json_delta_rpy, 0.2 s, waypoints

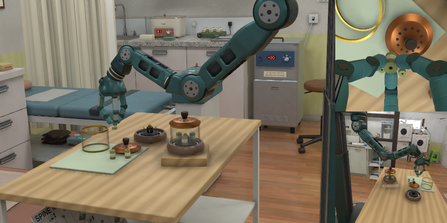R 628 -165 925, 2 0 -100, -100 6 -2, 14, tips 0 -16 152, 13 7 152, -13 8 152. Base. Camera 86 1529 1385, 20 -95 -24, -98 -19 -4

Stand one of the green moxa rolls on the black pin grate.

{"arm": {"position": {"x": -27.9, "y": -48.0, "z": 1.1}, "rotation": {"roll": 0.1, "pitch": -0.1, "yaw": -5.0}, "grip": 0.00, "thumb": {"thumb_x": 0.0, "thumb_y": 7.8, "thumb_z": -3.4}, "index": {"index_x": -10.2, "index_y": -5.5, "index_z": -5.1}, "middle": {"middle_x": 10.0, "middle_y": -6.4, "middle_z": -5.2}}, "base": {"forward": 0.3, "left": 0.0, "turn_left": 0.0}}
